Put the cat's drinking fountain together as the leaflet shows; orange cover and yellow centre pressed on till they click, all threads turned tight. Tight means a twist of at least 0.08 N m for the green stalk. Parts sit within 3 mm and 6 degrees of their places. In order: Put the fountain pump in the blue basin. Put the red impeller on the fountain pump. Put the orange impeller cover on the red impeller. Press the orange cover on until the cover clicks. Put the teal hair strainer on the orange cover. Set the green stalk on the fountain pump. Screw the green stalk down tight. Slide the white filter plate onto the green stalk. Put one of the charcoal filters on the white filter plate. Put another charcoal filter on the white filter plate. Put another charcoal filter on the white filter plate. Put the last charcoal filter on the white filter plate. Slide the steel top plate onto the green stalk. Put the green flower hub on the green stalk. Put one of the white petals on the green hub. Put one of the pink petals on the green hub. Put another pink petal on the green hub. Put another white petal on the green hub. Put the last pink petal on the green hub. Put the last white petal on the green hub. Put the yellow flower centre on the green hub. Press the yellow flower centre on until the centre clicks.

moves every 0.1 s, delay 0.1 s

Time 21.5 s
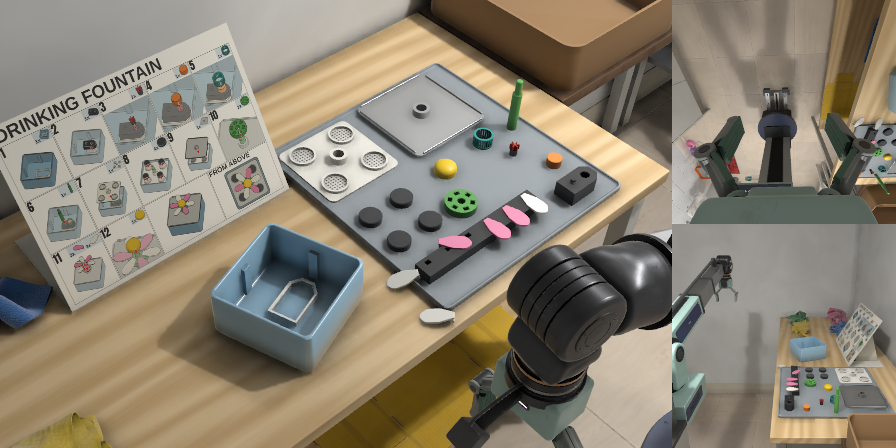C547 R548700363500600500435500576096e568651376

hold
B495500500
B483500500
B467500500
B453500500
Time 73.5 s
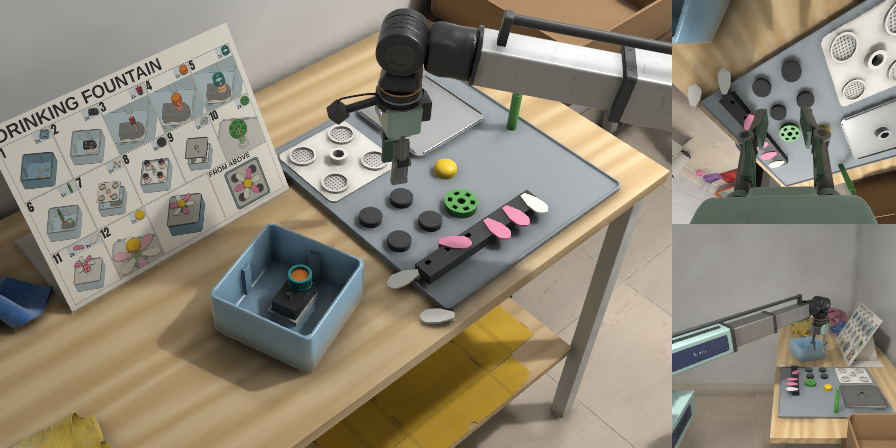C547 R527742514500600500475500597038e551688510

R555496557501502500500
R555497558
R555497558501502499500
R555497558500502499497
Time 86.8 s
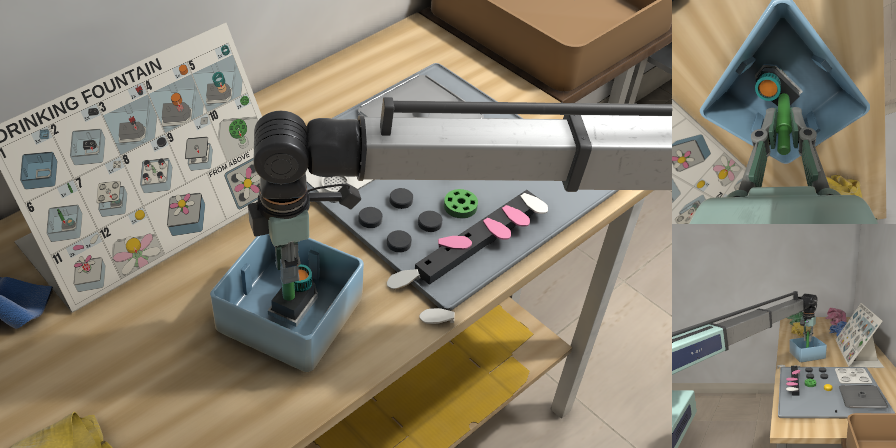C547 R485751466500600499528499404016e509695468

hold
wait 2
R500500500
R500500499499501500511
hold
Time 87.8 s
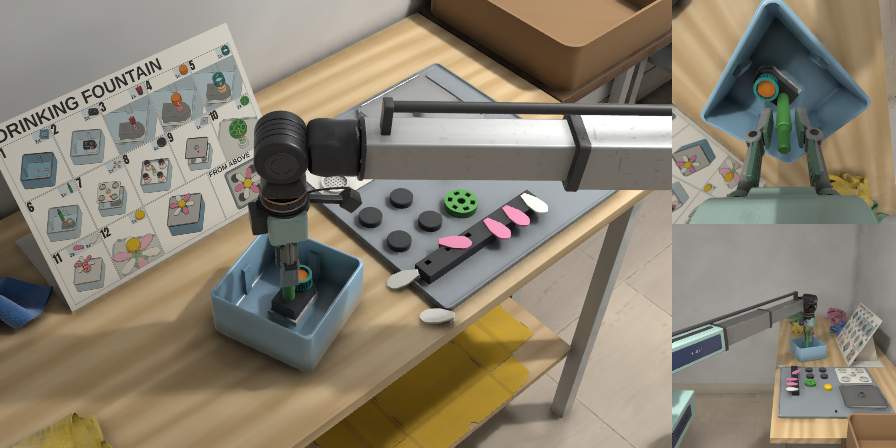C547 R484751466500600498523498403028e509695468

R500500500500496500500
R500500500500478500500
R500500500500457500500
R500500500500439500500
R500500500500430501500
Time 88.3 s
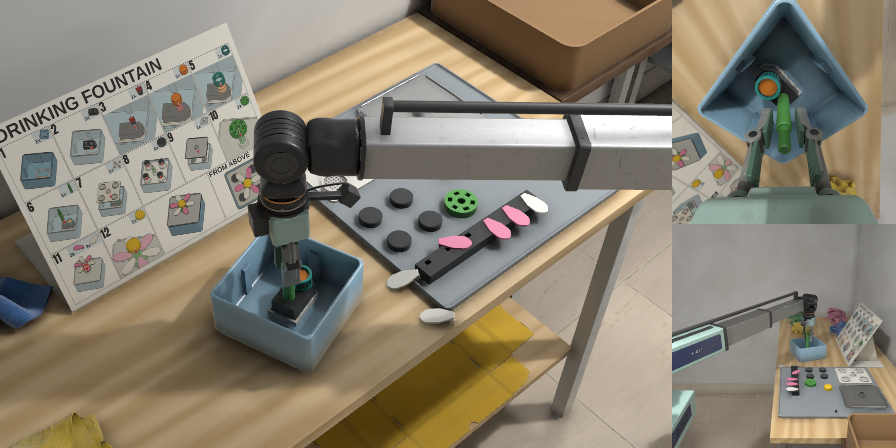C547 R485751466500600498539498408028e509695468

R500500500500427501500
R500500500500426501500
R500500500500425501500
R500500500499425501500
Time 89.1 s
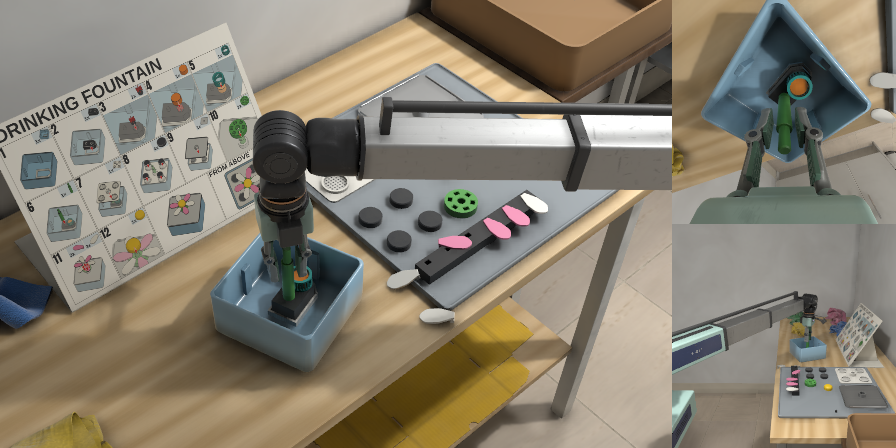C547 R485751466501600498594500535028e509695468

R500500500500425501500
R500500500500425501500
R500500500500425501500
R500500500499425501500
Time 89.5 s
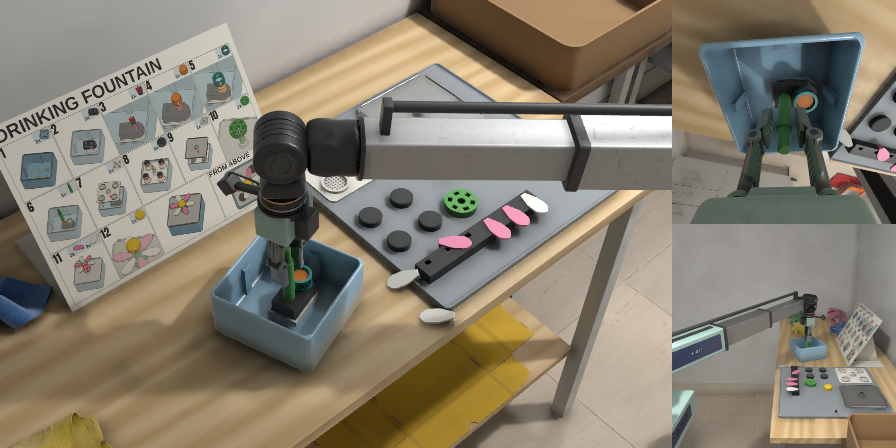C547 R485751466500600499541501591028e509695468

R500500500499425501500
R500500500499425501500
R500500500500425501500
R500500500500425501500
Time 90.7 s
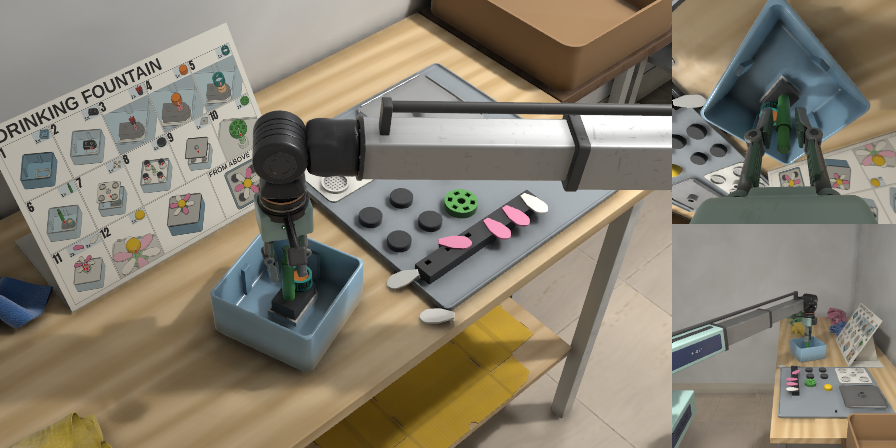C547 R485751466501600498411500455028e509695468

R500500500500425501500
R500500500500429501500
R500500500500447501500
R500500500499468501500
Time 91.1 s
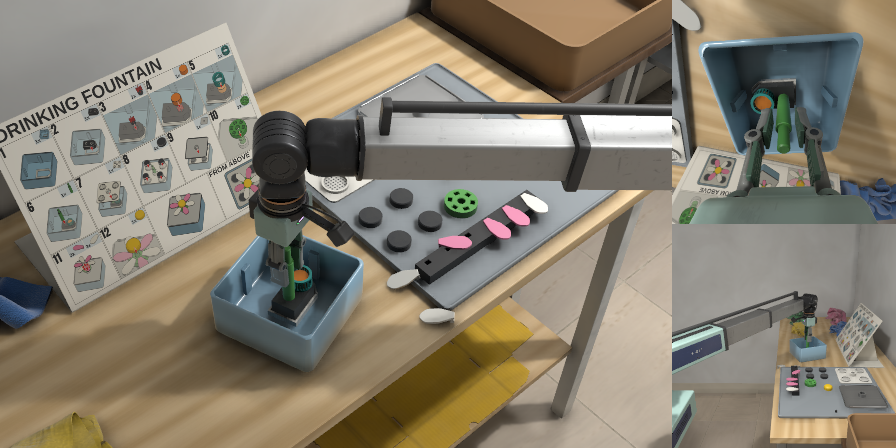C547 R485751466501600499467499405028e509695468

hold
R500500500500495500472
hold
hold
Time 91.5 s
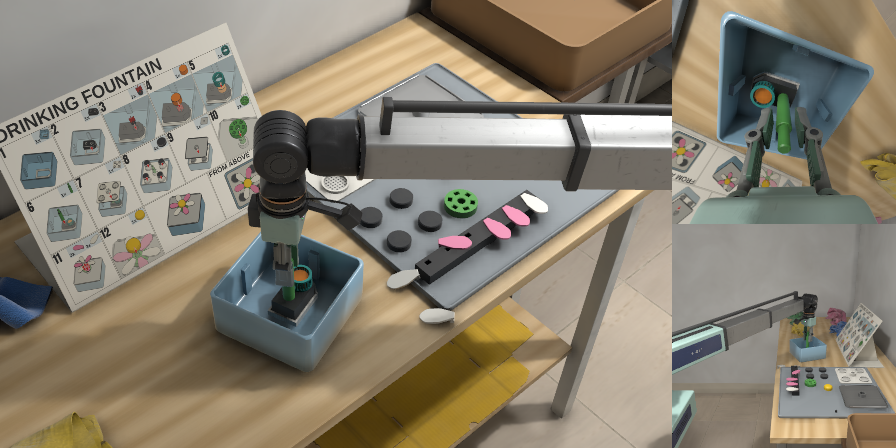C547 R484751466500600498486498401028e509695468

hold
hold
hold
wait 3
R500501500500522500500
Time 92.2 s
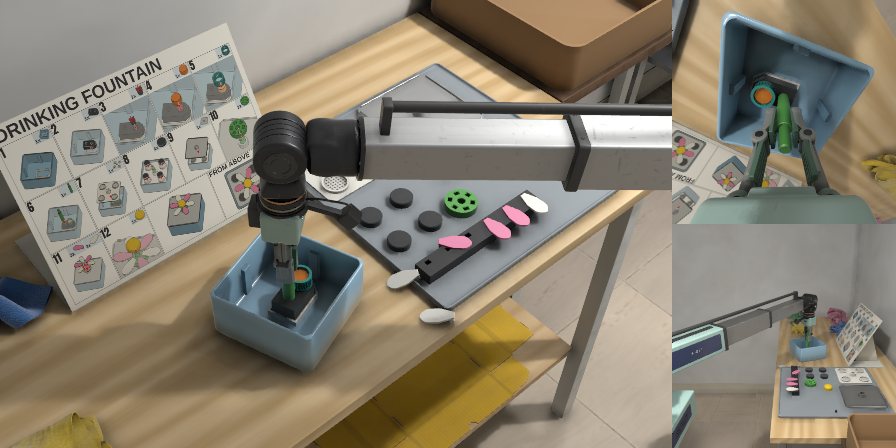C547 R484751466501600499486499401016e509695468

R500501500500544499500
R500501500500562499500
R500501500500570499500
R500501500500573499500
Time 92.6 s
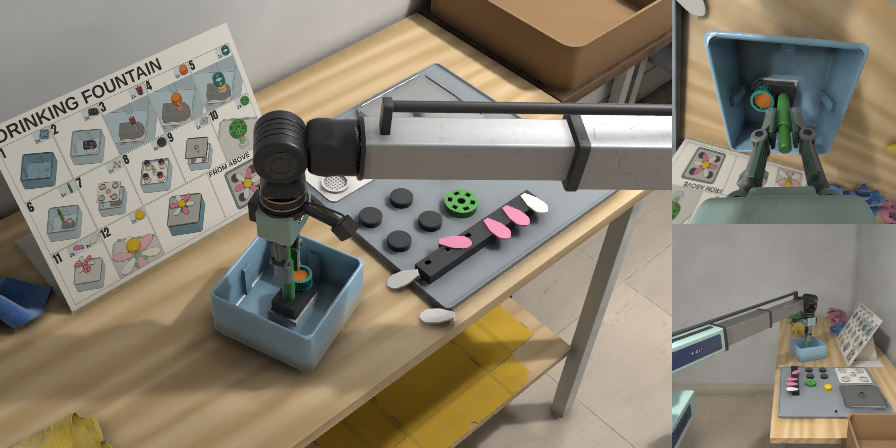C547 R484751466500600499455499411016e509695468

R500501500500575498500
R500501500500575498500
R500501500500575498500
R500501500500575498500
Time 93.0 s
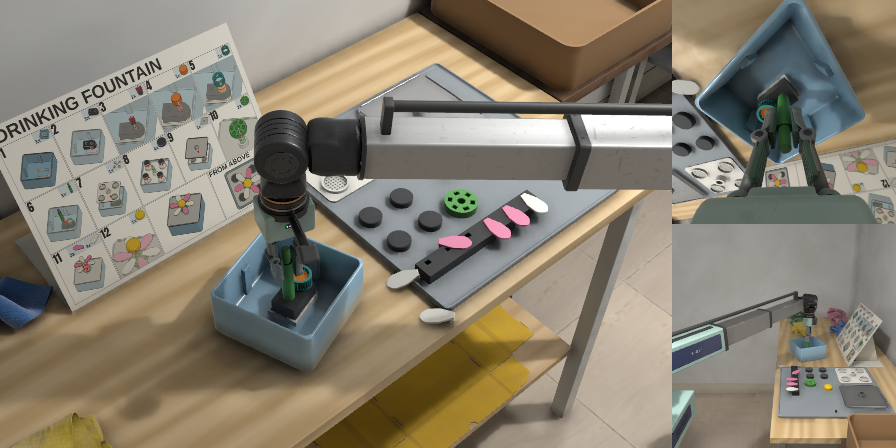C547 R484751466500600499403499477016e509695468

R500501499500573498500
R500501499500560498500
R500501499500546499500
R500501499500534499500
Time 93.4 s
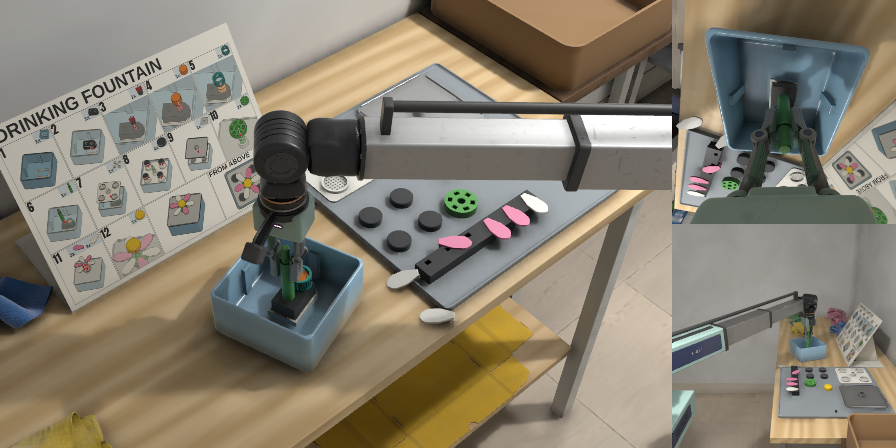C547 R484751466500600499409500542016e509695468

R500501499499529499500
R500501500499526499500
R500501500499528499500
R500501499499539499500
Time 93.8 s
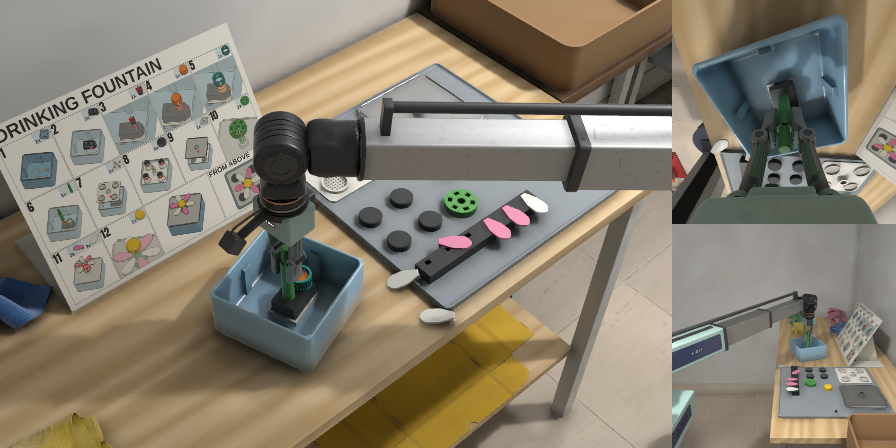C547 R484751466500600499431500572016e509695468

R500501499499553499500
R500501499499565499500
R500501499499571499500
R500501499499574499500
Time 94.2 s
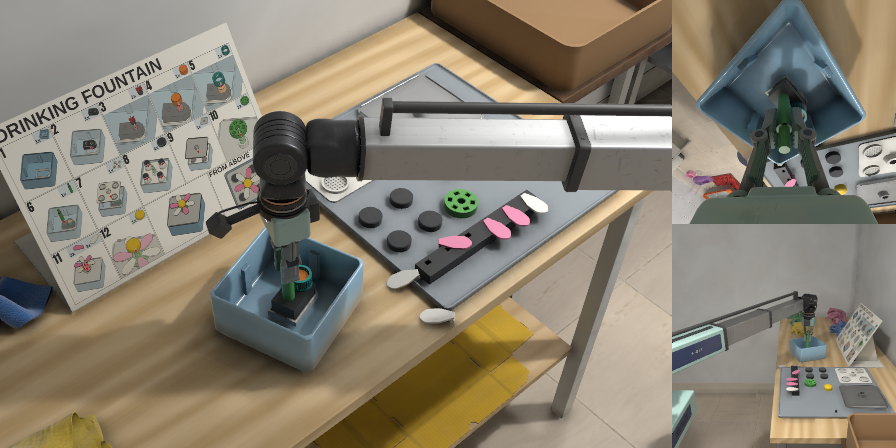C547 R484751466500600499478501598016e509695468

R500501500499575499500
R500501500499575499500
R500501500499575499500
R500501500500575499500
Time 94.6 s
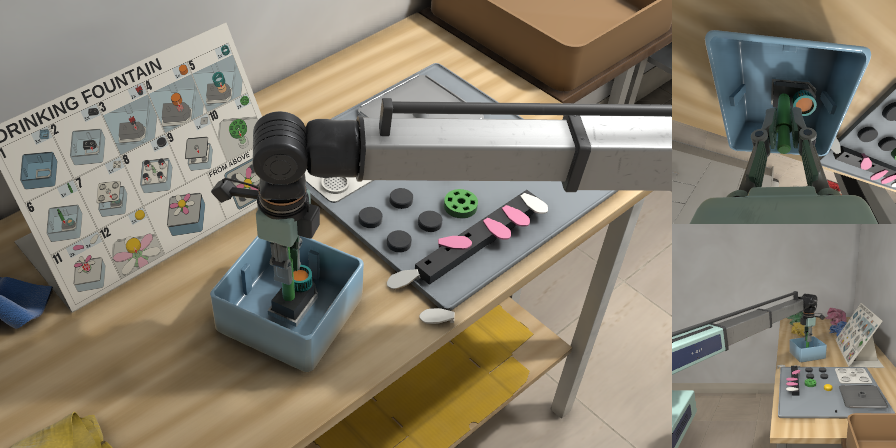C547 R484751466501600499545500589016e509695468

R500501500500575499500
R500501500500575499500
R500501500500575499500
R500501500500575499500
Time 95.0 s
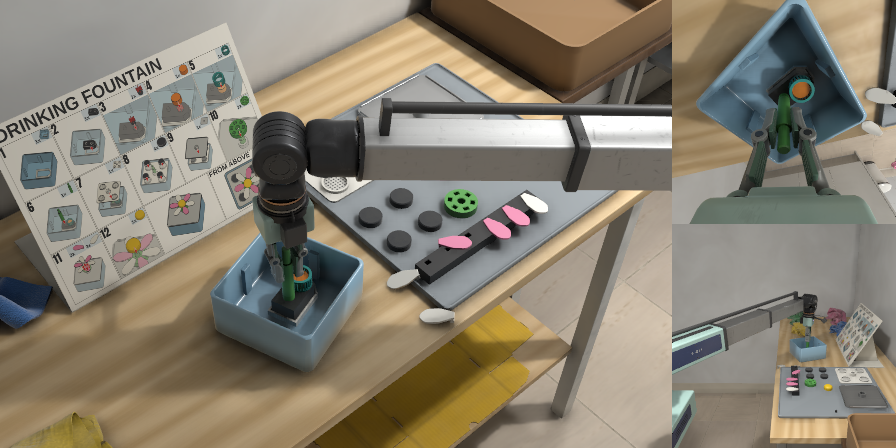C547 R484751466501600499595500532016e509695468

R500501500500575499500
R500501500500575499500
R500501500500575499500
R500501500500575499500
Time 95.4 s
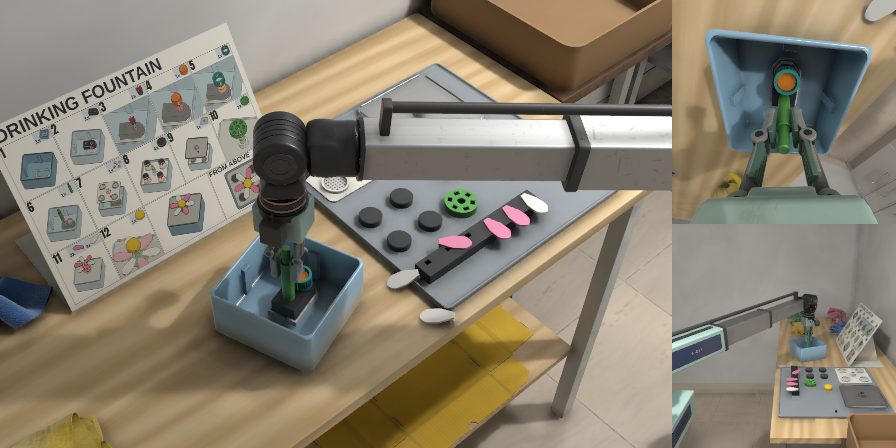C547 R484751466500600499589499455016e509695468

R500501500500572499500
R500501500500554499500
hold
hold
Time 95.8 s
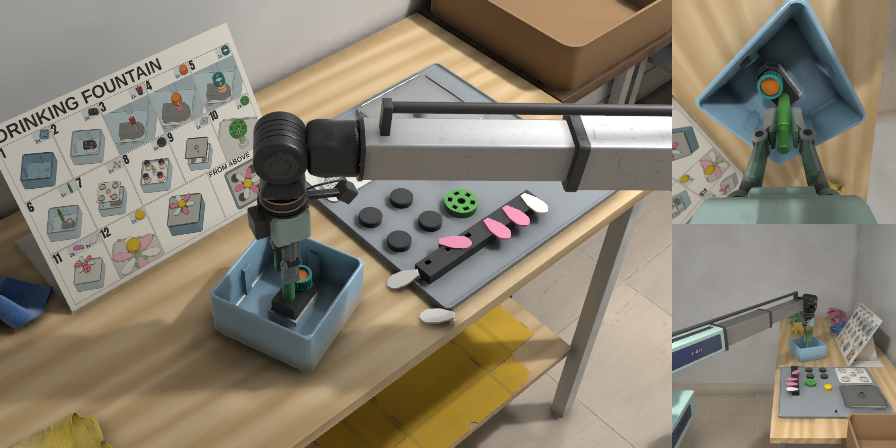C547 R484751466500600499535499406016e509695468

hold
hold
hold
R500501500499500500511
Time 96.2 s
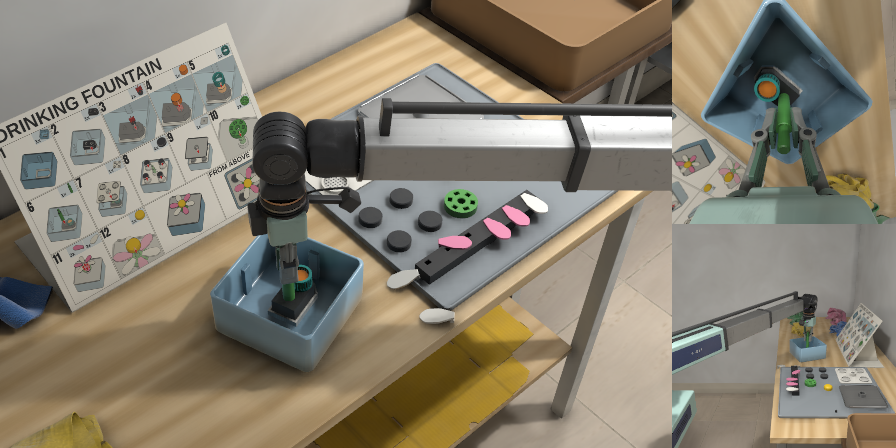C547 R484751466500600499524499403016e509695468

hold
hold
hold
R500499500500497500500
R500499500500478500500
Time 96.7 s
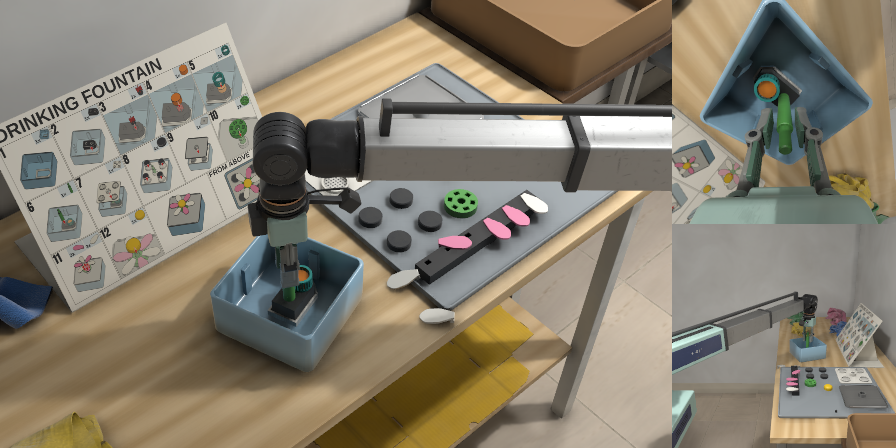C547 R484751466500600499524498403028e509696468

R500499500500457501500
R500500500500439501500
R500500500500430501500
R500500500500427501500
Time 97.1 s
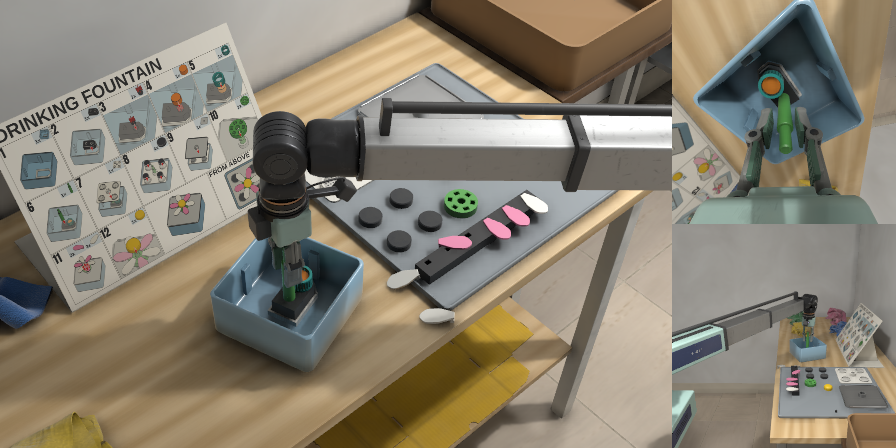C547 R484751466500600499554499416027e509696468

R500500500500426501500
R500500500499425501500
R500500500499425501500
R500500500499425501500
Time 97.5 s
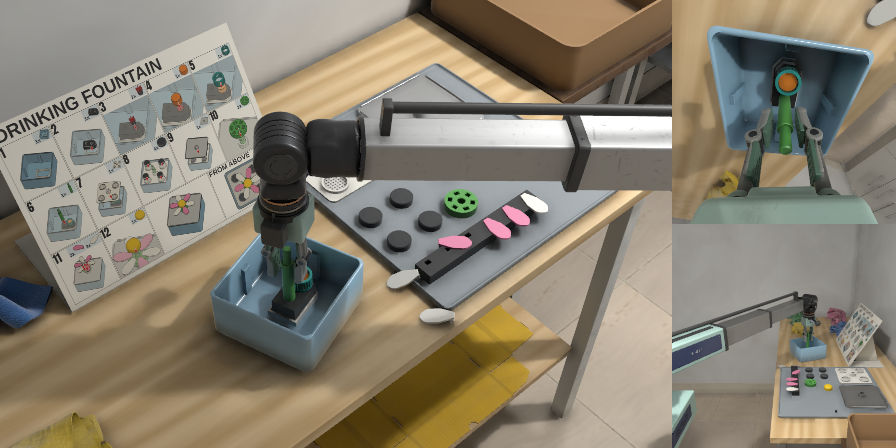C547 R484751466500600499597500477027e509696468

R500500500500425501500
R500500500500425501500
R500500500500425501500
R500500500500425501500
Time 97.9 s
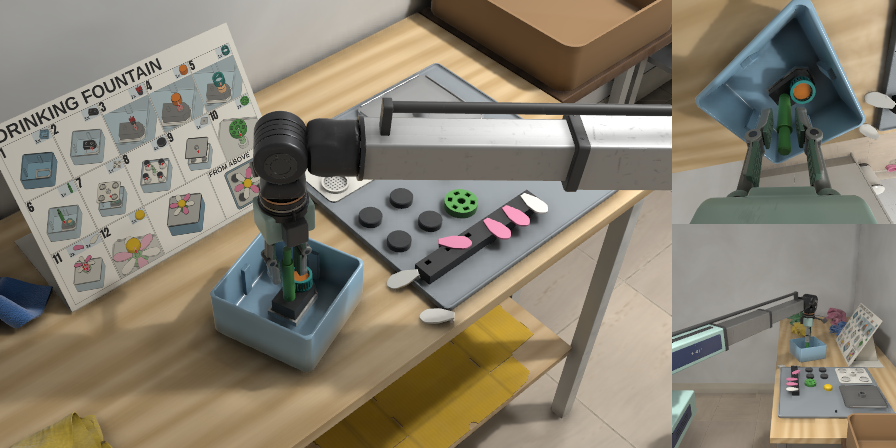C547 R484751466500600498585501553027e509696468

R500500500500425501500
R500500500500425501500
R500500500500425501500
R500500500500425501500
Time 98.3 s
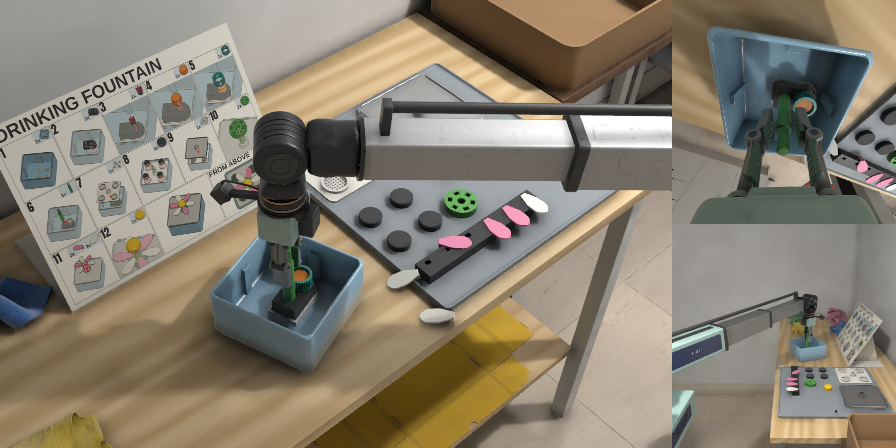C547 R484751466500600499512501599027e509696468

R500500500500425501500
R500500500500425501500
R500500500500425501500
R500500500499425501500
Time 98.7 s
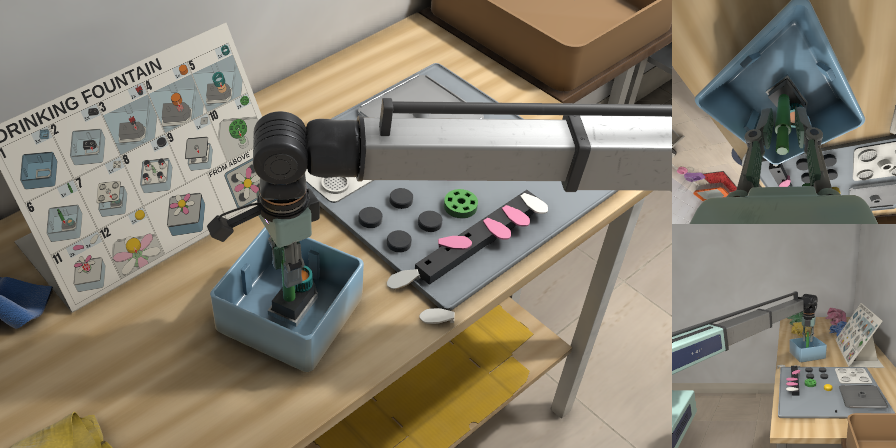C547 R484751466500600499446501584027e509696468

R500500500499425501500
R500500500500425501500
R500500500500424501500
R500500500500424501500
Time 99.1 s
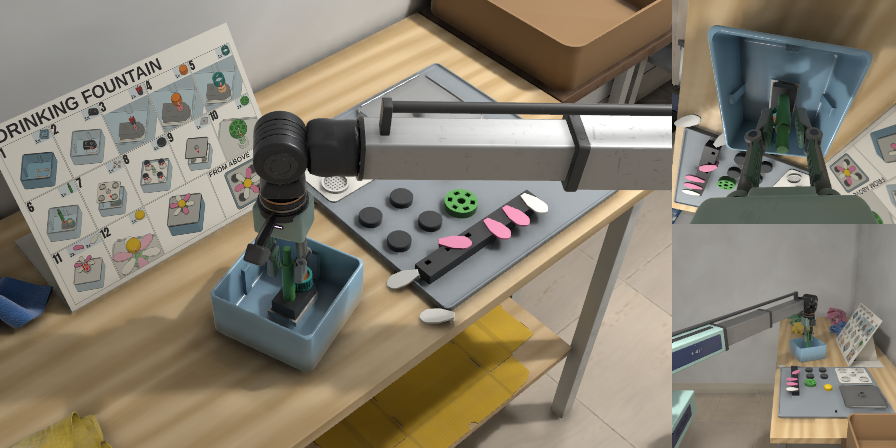C547 R484751466500600498402501522027e509696468

R500500500500425501500
R500500500500425501500
R500500500500425501500
R500500500500425501500
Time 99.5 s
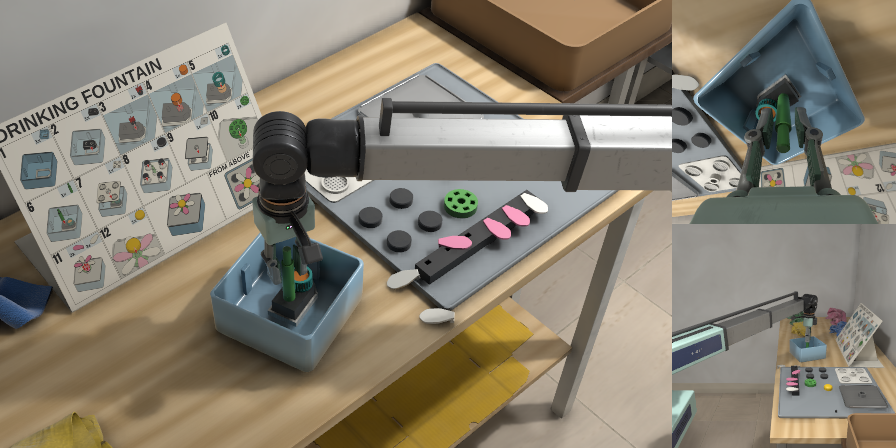C547 R484751466500600499416500446027e509696468

R500500500499428501500
R500500500499447501500
R500500500500468500500
R500500500500486500500
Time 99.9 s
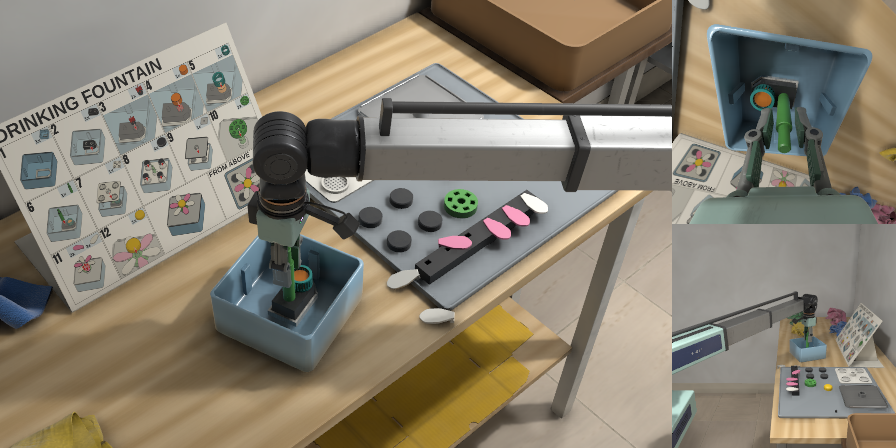C547 R484751466500600499475499403027e509696468

R500500500500495500472
hold
hold
hold
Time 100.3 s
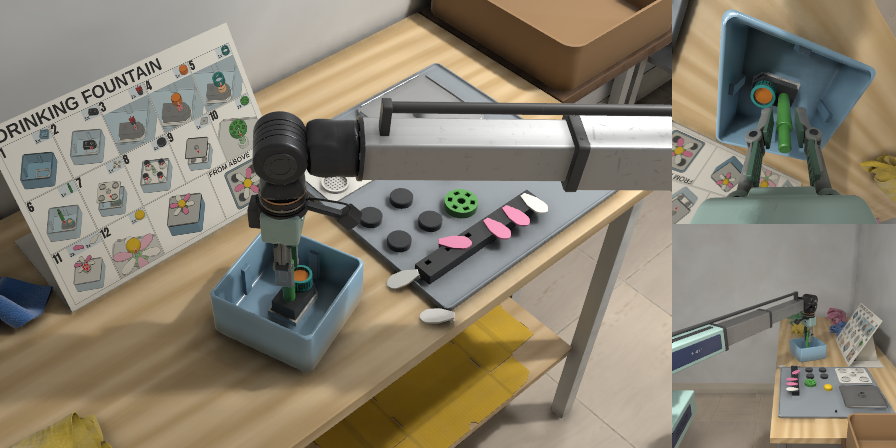C547 R484751466501600499487499401022e509696468

hold
hold
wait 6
R500500500500522500500
R500500500500544499500
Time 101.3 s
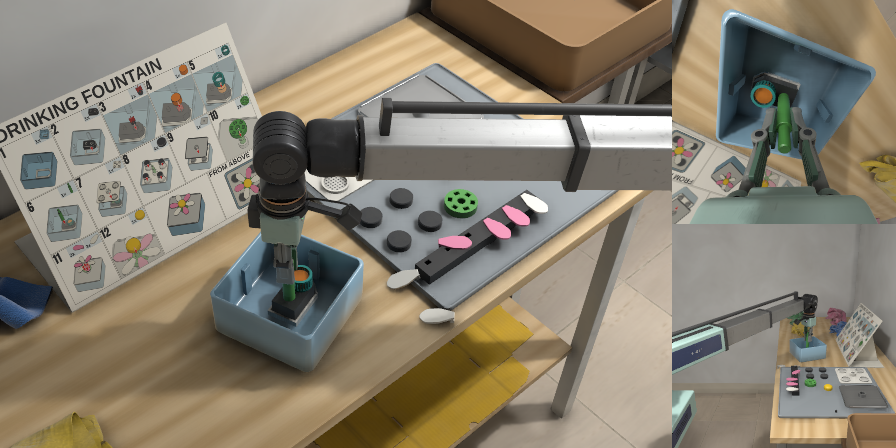C547 R484751466500600499487499401016e509696468

R501500500500563499500
R501500500500570499500
R501500500500573499500
R500500500500574499500
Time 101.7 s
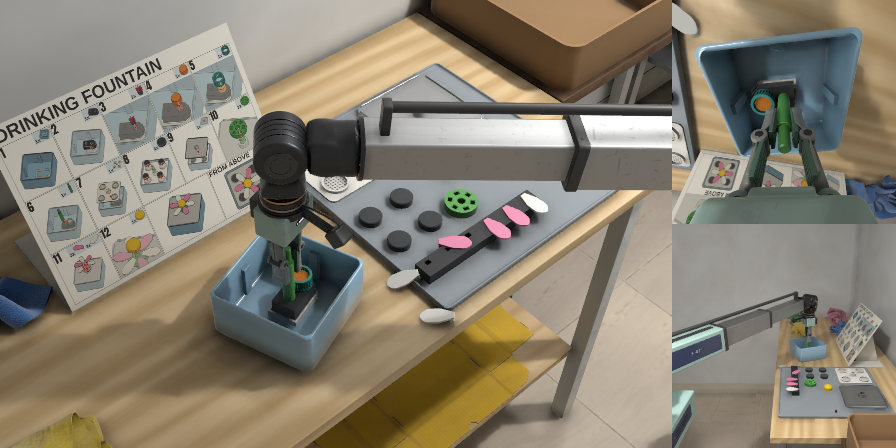C547 R484751466500600499439499421016e509696468

R500500500500575498500
R500500500500575498500
R500500500500575498500
R500500499500573499500
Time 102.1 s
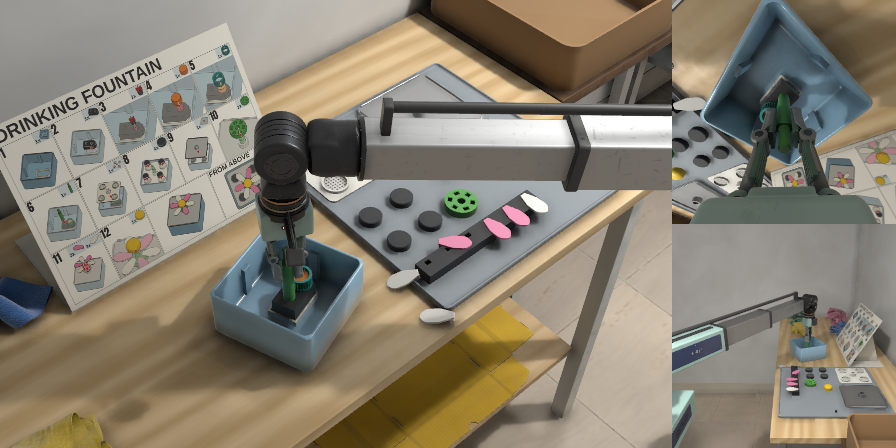C547 R485751466500600499401500486016e509696468

R500500499500561499500
R500500499500547499500
R500500500500535499500
R500500500500528499500
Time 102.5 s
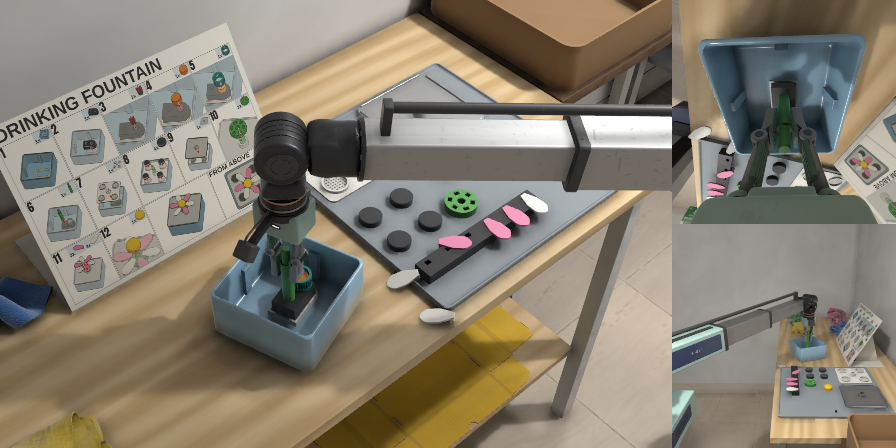C547 R485751466500600499417501556016e509696468

R500500500500526500500
R500500500500527500500
R500500500500540500500
R500500500500554499500
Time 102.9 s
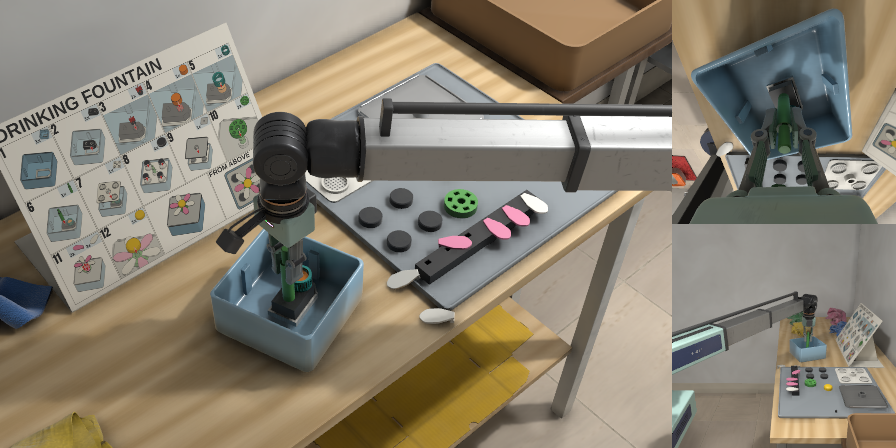C547 R485751466500600499433501575016e509696468

R500500500500565499500
R500500500500571499500
R500500500500574499500
R500500500500573499500
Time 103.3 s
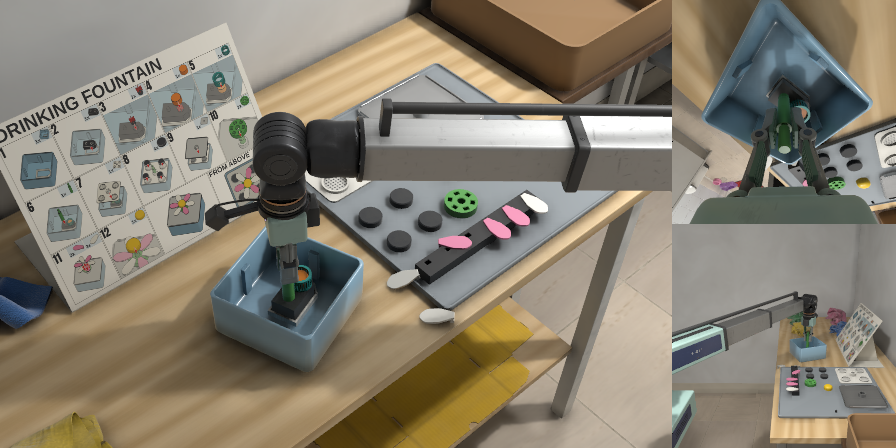C547 R485751466501600499497501600016e509696468

R500500500500561500500
R500500500500546500500
R500500500500534500500
R500500500500528500500
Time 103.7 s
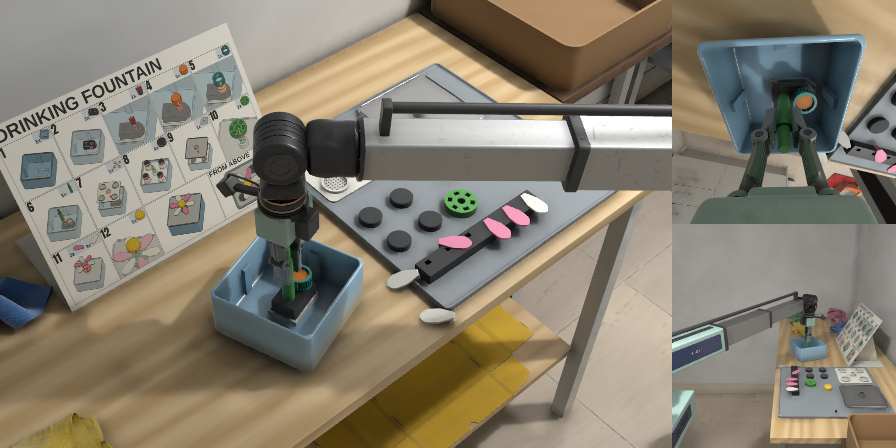C547 R485751466501600499552500585016e509696468

R499501500500526500500
R500501500500528500500
R500501500500540500500
R500501500500554500500
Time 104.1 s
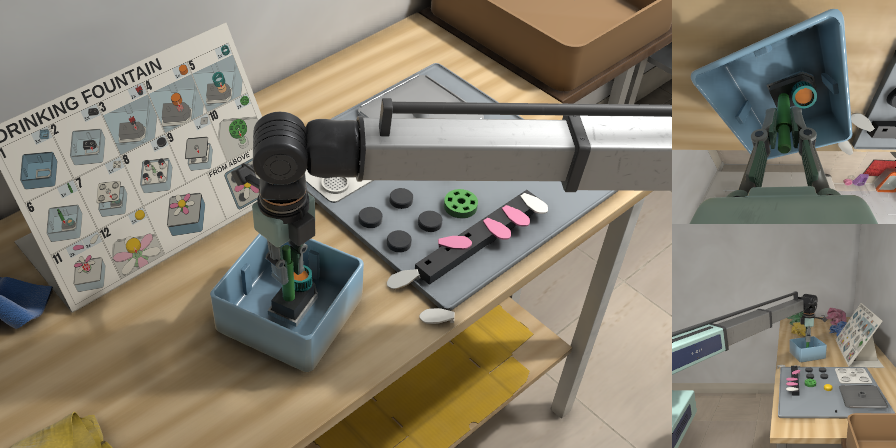C547 R485751466501600499575500566016e509696468

R500501500500565500500
R499501500500569499500
R499501500500559499500
R500501500500546499500
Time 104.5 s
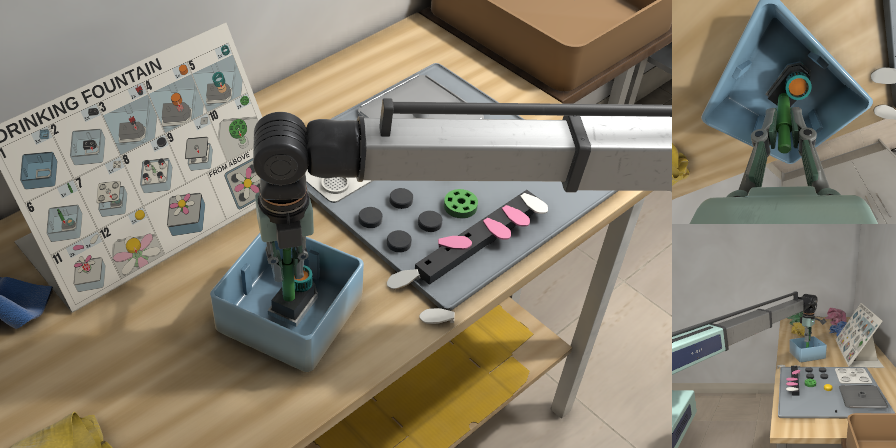C547 R485751466501600499599500512016e509696468

R500501500500534500500
R500500500500528500500
R500500500500526500500
R500500500500528500500
